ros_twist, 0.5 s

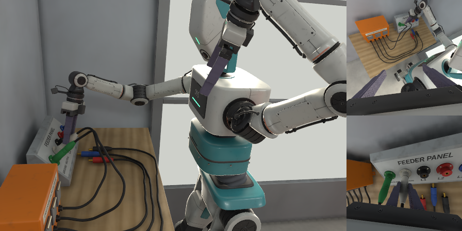R 623 -193 146, 18 21 -96, -27 -93 -25, 26. L 196 240 551, 19 -39 -90, -37 -88 30, 128. Base. Camera 464 995 751, -21 -90 -38, -98 20 8

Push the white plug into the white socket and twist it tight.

right_twist: {linear: {x: -0.003, y: -0.004, z: -0.003}, angular: {x: 0.75, y: -0.01, z: -0.76}}
right_gripper: {position: 0.000}
left_twist: {linear: {x: 0.000, y: 0.000, z: 0.000}, angular: {x: 0.00, y: 0.00, z: 0.00}}
left_gripper: {position: 0.128}
cmd_vel: {linear: {x: 0.000, y: 0.000}, angular: {z: 0.000}}
